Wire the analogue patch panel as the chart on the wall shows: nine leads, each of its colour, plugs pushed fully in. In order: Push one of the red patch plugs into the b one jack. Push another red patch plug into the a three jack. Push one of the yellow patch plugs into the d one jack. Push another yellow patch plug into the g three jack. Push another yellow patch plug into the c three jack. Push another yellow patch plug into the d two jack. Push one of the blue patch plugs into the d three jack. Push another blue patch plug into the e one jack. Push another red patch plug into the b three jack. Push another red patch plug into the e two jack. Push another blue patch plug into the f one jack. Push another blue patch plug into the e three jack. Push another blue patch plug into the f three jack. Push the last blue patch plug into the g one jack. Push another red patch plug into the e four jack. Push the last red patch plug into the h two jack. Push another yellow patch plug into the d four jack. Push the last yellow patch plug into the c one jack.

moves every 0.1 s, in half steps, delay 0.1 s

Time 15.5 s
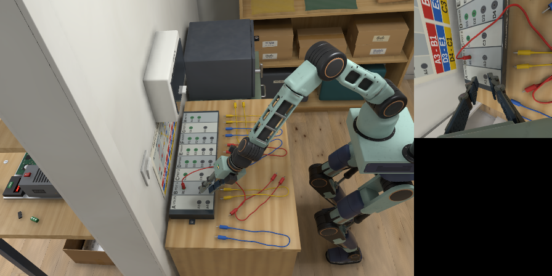C549 R478785429442581499581558510028e575664453

R512510496486508500500
R516510498487508498500e523502446
R522518503489510495500e501498498
R516508498488508500500e474494576
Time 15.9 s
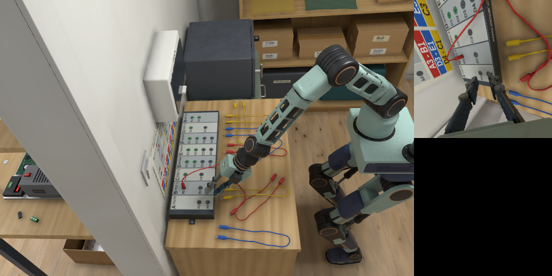C549 R482787428442581493582558496028e578664447

R504498501485508505500e469494595
R507494493482508505500
R522506488473512501500
R530512491462518499500
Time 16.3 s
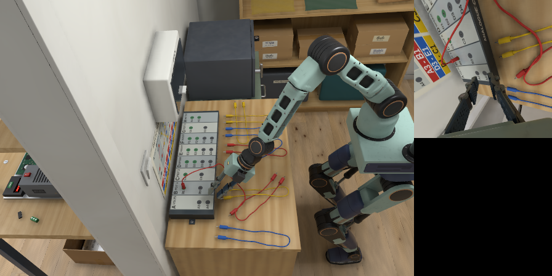C549 R484787427440579488580559485028e572663466

R535514490453522498500
R540514486449522498500
R540516486444524494500
R539516487441524492500
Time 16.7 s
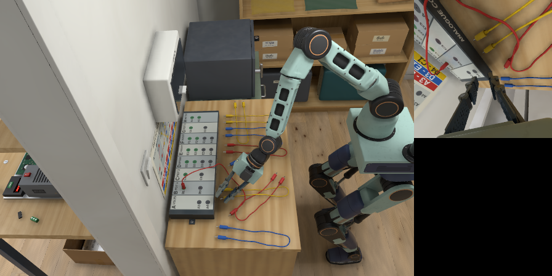C549 R492791424437573472575547454028e565674494

R535516490444520490500
R530518494448518488500
R523522494453516488500
R517522497459512490500
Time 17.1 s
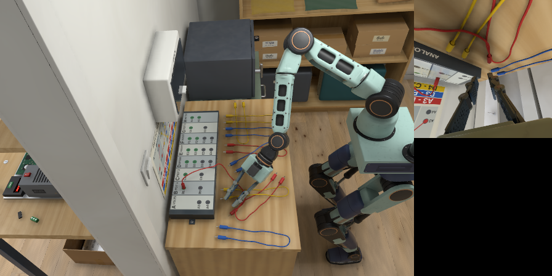C549 R500794422437563455568517429028e563696520

R510526499471508490500
R504532501483504494500
R500530500492500497500
hold
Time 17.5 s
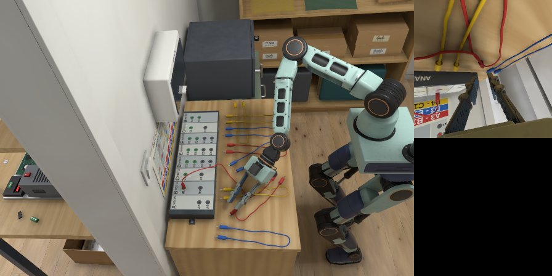C549 R501800421438557447565499424028e565712529

hold
hold
R503482502501498498500
R505468508501490498500
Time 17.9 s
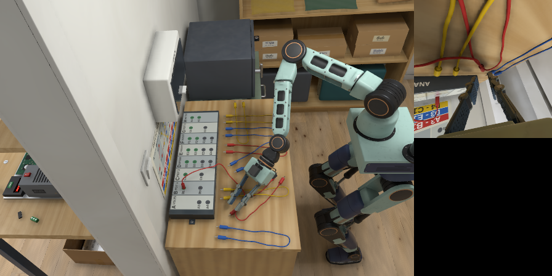C549 R501800422438557446565499424028e565711530

R507472519504474498500
R509486530507458497500
R514494540505448496500
R518496545505442496500
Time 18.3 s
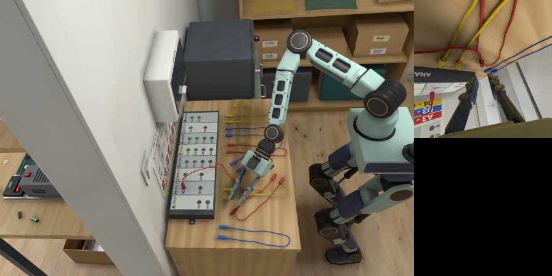C549 R503795426452560436580500441028e572700534

R518496545502442497500
R516498544499442497500
R514500540496444499500
R511502534494450501500
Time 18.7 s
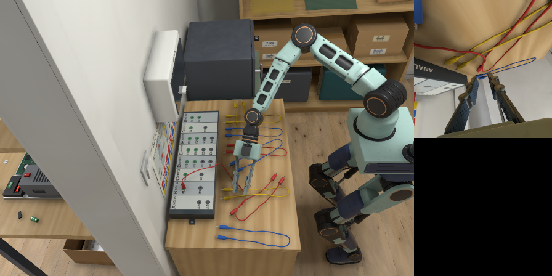C549 R507794437488560421599499484028e573703536

R509510523494456501500
R505518515493464500500
R503528507496478499500e477548487
R502536501498490499500e486542493
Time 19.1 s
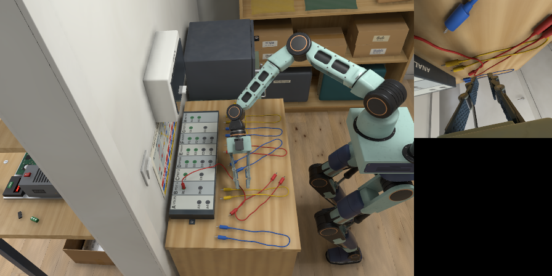C549 R508797441508557418600499509028e569713534

R501536498500496500500
R498532499
R500528500
R500524500
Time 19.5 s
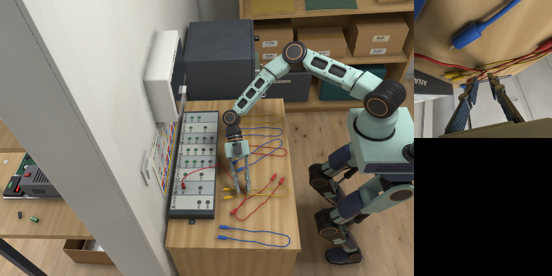C549 R509805441511557418599499512028e567718533

R500516500
R500508500500500500472
hold
hold
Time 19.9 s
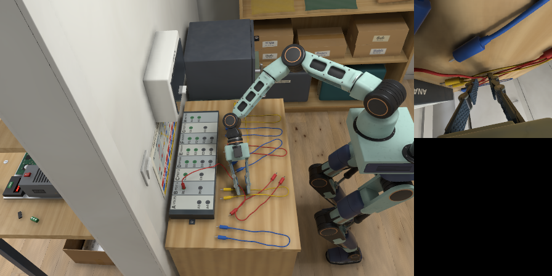C549 R509807441511557418599499512024e566720533

hold
hold
hold
R499498502500502500500
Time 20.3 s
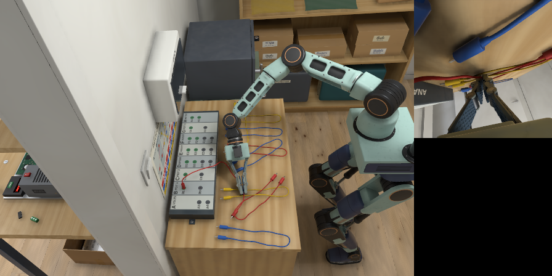C549 R509807441510557418599499512003e566720533

R500488512500504500500
R500476526500508500500
R501466539500518500500
R503462547500530500500
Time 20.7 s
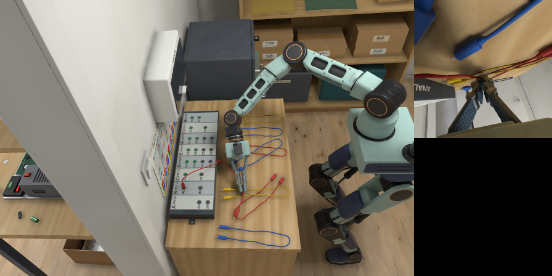C549 R509804445506557418600499507003e571715538

R506470557500542500500
R507482562500550500500
R508490560498554499500e591482562
R511494557498554499500
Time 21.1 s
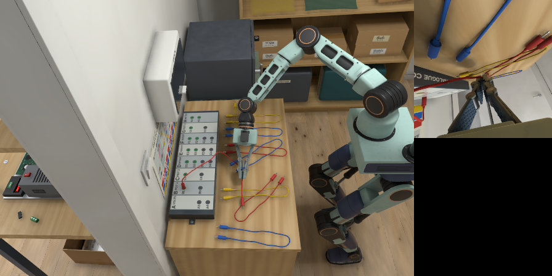C549 R510798458475557422595499469003e589707550

R523500549500554500500
R536510540500554500500
R547516533500552500500
R551518528501544498500
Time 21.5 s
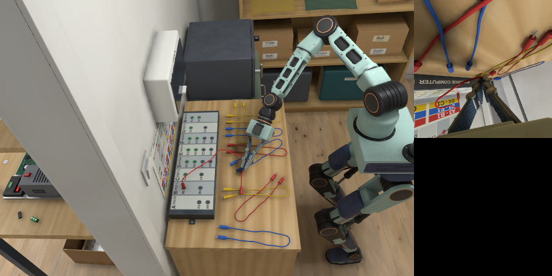C549 R518799467446557438575499434003e608709560

R546522521501534498500
R539526514500524500500
R531526508500514500500
R525522502501508498525
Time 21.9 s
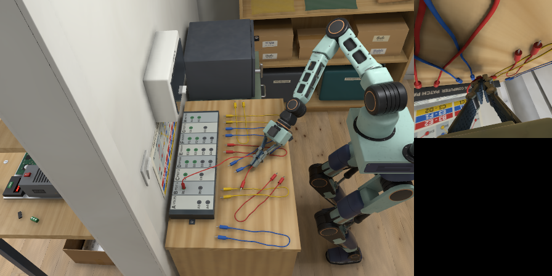C549 R526804470436557449562499421003e619718564

R513514499
R504506501
hold
hold
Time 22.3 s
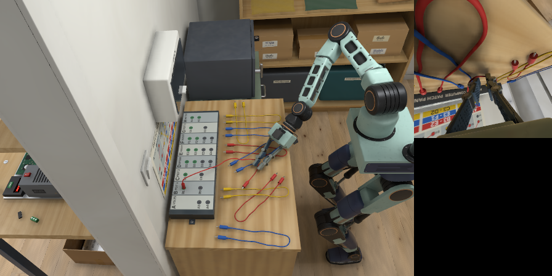C549 R528806470435558451560499420028e620720564

hold
R500498500
R500486500
R500472500
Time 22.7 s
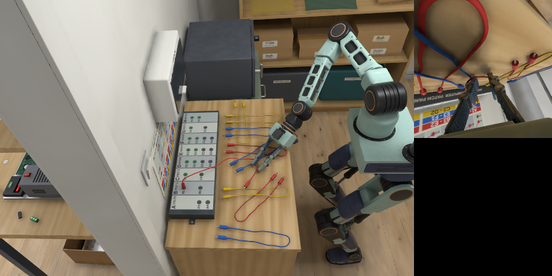C549 R528805470435558451560499420028e619719564

R501468498
R501474498
R500486500
hold
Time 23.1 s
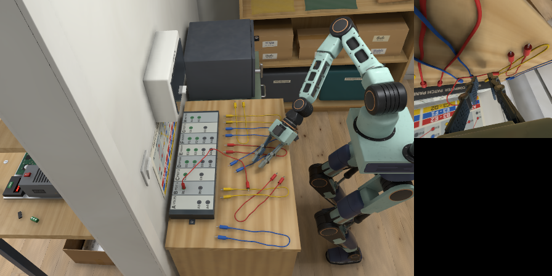C549 R528800470435558451560499420028e620713563

hold
hold
R498482496500496500500
R495466492503492499500
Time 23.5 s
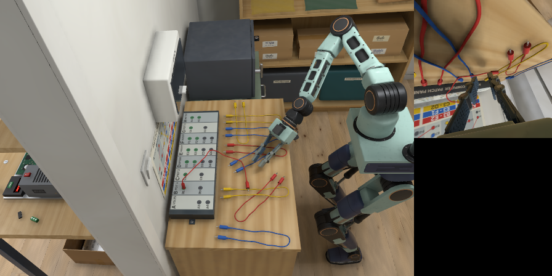C549 R528798470435558450561499420028e620711563

R488472482510478495500
R479486470515464491500
R469494460515454491500
R467494455515448491500
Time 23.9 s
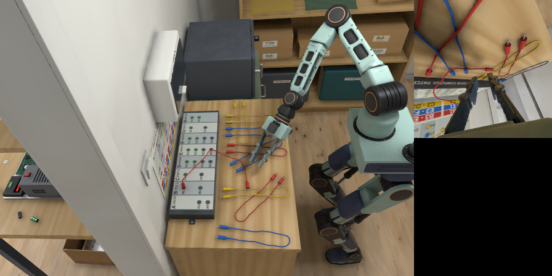C549 R523794463455567441581502441028e604691553

R466492454514446493500
R466494454513446494500e412462419
R471496460509450494500e425492436
R477500466507454493500
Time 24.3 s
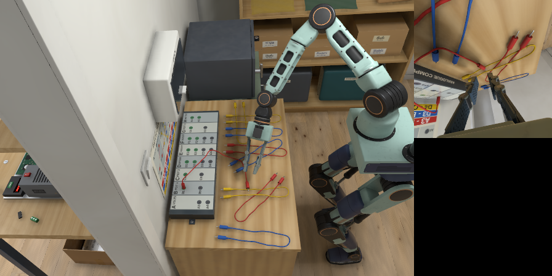C549 R517793455480573435596502473028e585682536

R483508475503460495500
R488516482502468497500
R493528493501480498500
R498532496500490500500
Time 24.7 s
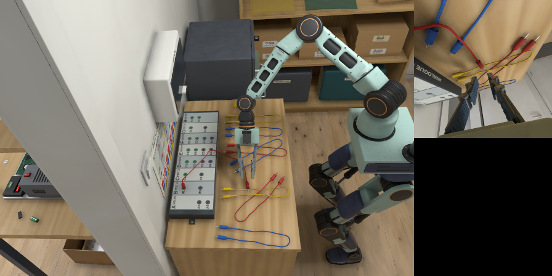C549 R514796451499575434600499497028e574688529

R502522501
hold
R500500500
hold
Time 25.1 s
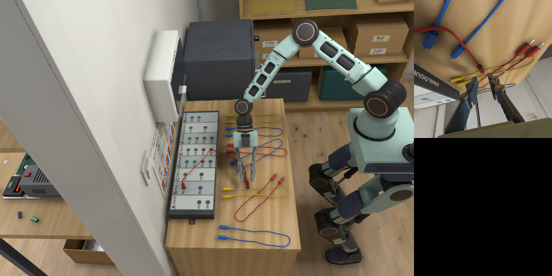C549 R514799451499574433600499498028e573690530

R500500500498498499500
R498502503484490499500
R497508505472484499500
R496518507477488499500
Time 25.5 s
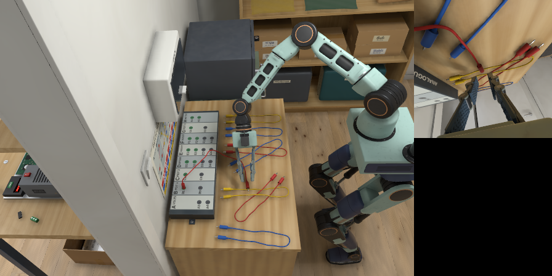C549 R514800452505567426600498505028e573699534

R499524502
R501526498
R500524500
R500516500
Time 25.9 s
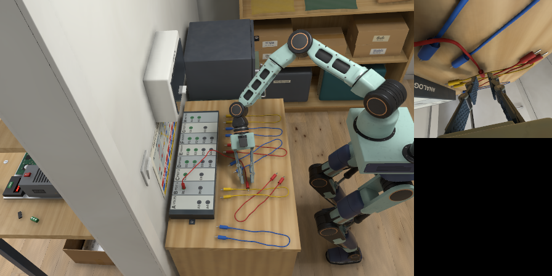C549 R513805452506564423600499507028e571706535

R500508500500500500472
hold
hold
hold
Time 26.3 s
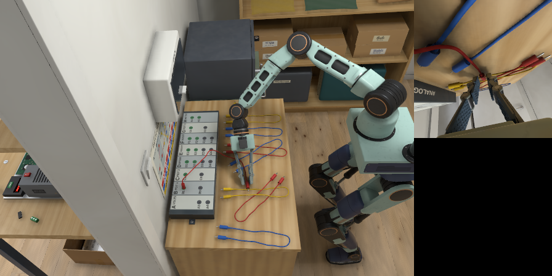C549 R513806452506564423600499507013e571707535

hold
hold
hold
hold
R500478500
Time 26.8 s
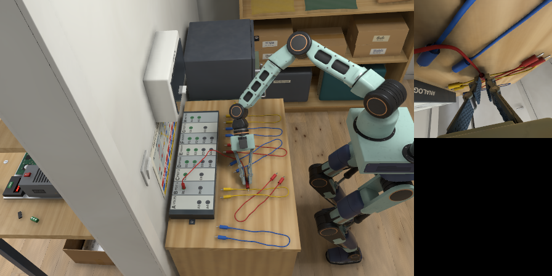C549 R513806452506564423600499507013e571707535

R498452499502500501500e512466500
R493426496513498506500e515426484
R488410490521498511500
R478398483529496514500
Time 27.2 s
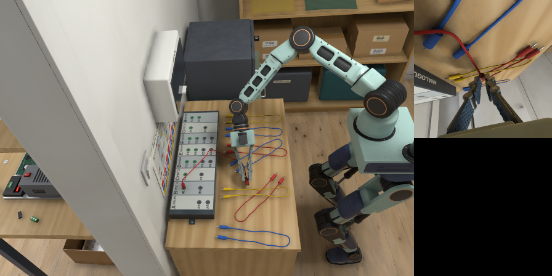C549 R512794452504569427600501507013e574692532

R469396478533496515500
R464400474533496515500
R459402471535494516500e517410404
R453406469538494515500e512426398
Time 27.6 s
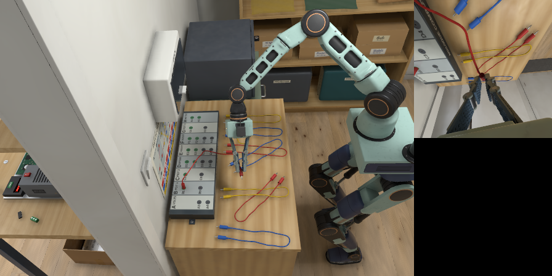C549 R506772447498584446599510512013e578668512

R449412464542494516500e505442391
R441424459547492516500
R436440456551490517500
R428468453556490517500
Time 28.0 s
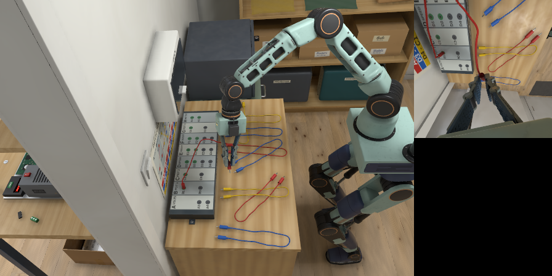C549 R494754439490596476596516522013e576660487

R428498453558490517500
R428532453558490514500
R433558456557490511500
R439580462554490509500
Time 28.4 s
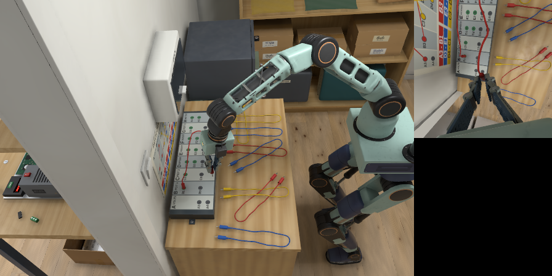C549 R478755430481597516593512536012e564674459

R447590468549492508500
R459594475543492507500
R472590481536494504500
R484584492522496503500
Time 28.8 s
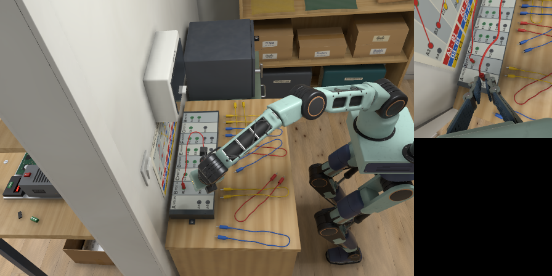C549 R467774422475584548590501543012e558704436

R493574500
R496554502
R499540502
R500522500
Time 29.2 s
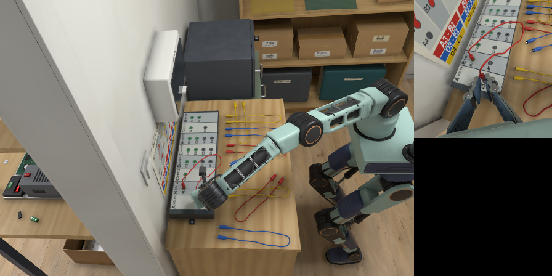C549 R466787422474582551590500544012e557714433

R500508500
hold
hold
hold
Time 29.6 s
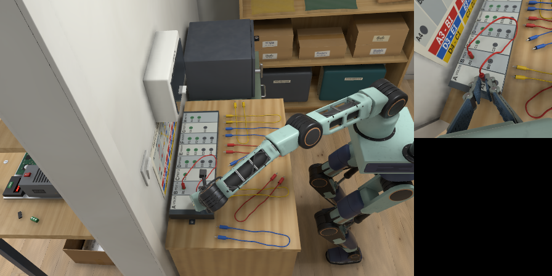C549 R466788422474582551590500544012e557714433

hold
hold
hold
R502504497510502507500
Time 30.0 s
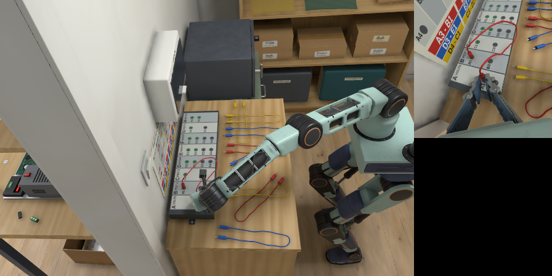C549 R466787422474582552590501544012e557714433

R503506495518502509500
R503510492514500507500
R501510498
R501510503
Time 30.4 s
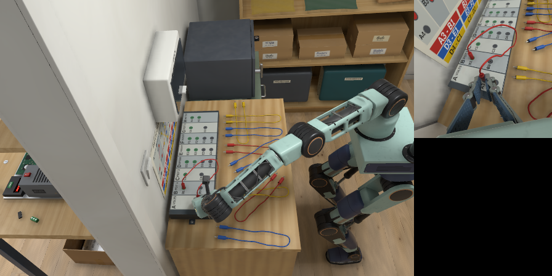C549 R467789421471576558590501544012e559720429

R499510502
R500512500
R501516498
R501520498
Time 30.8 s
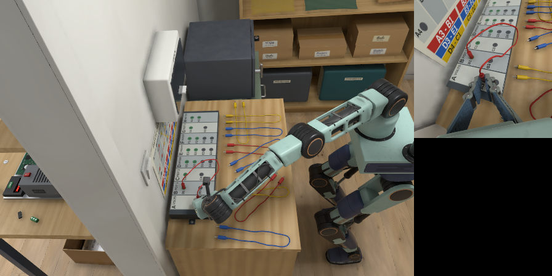C549 R467791421471576558590501544012e559722429

R501528498
R502528497
R503532495497500498500
hold
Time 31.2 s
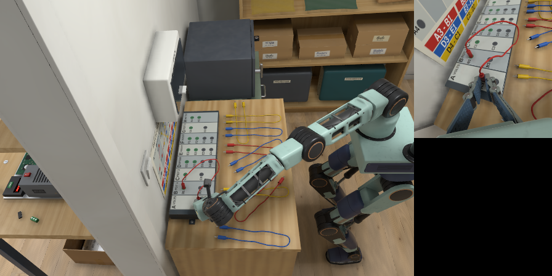C549 R467794421470575559590502543013e559725428

hold
R501514498
R500506500498500496500
R500504500
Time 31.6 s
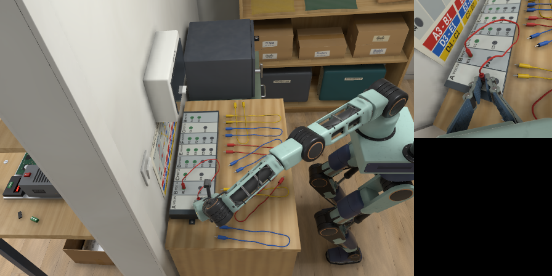C549 R467794421471576559590501543013e559725428

hold
hold
R503504499498500499515
hold
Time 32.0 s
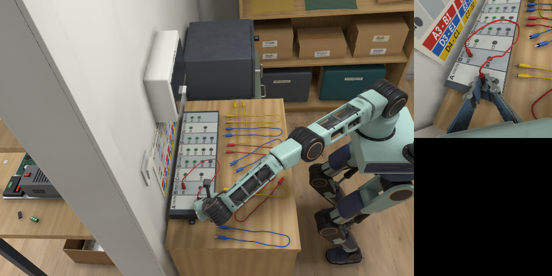C549 R467794421471576558590501543014e559724428

hold
hold
hold
hold
R502486494
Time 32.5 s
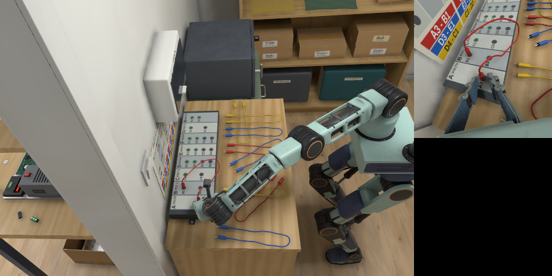C549 R467794421471576558590501543028e559724428

R507464486
R513442477497502505500
R522430474494508513500e509408508
R525442483486514522500
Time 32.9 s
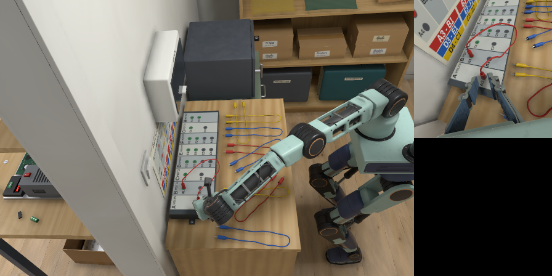C549 R469785418470576557591504542028e560712428

R525474498478522531500
R524498511471526536500
R525510516467530540500
R527512518467528536500
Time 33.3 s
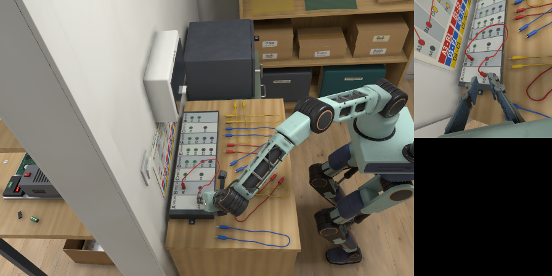C549 R474780417459577550591533524028e565688435

R522512514472522525500
R515508510480514516500
R512506508485512512500
R511508505486510510500e523482486
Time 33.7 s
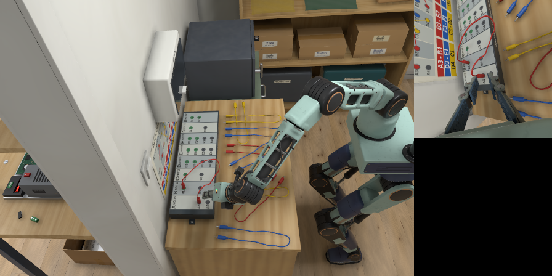C549 R478783421451577542585552503028e569679437

R513512506488510511500e547484450
R514510507484512513500e570488419
R513506509479516517500e583496409
R514504512475518520500e579506416
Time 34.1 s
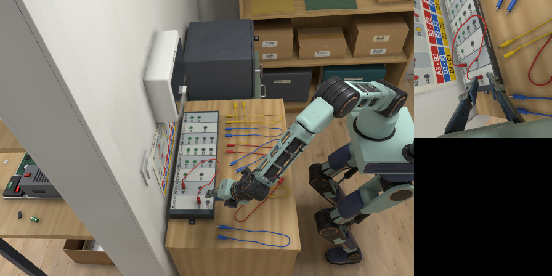C549 R481785422447576537579560489028e583677422

R515506514475518520500e571514427
R520512518466522523500e570520433
R525516521458526528500e566522443
R526514522453530529500e552516460
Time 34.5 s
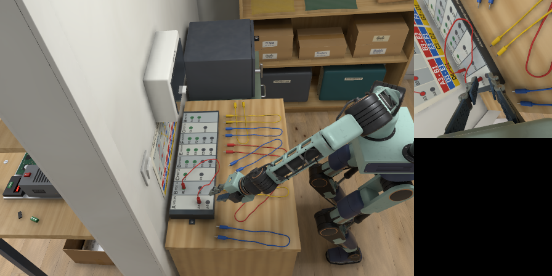C549 R485787425440575528565566463028e597680408

R526514522449530527500
R525516521449528524500
R525516521447526523500e478468533
R523518520446526520500e449452567
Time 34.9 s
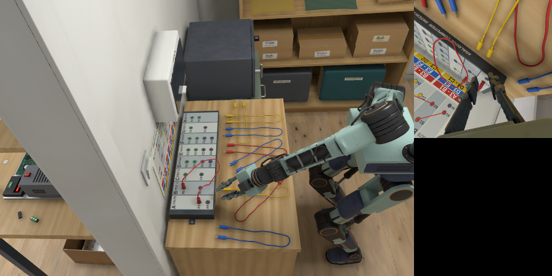C549 R491790429430570514541556427028e599677409

R522514521446524517500e427450593
R517512518451520513500e422460602
R514512512453518510500e416472610
R510516507457516508500e412488620
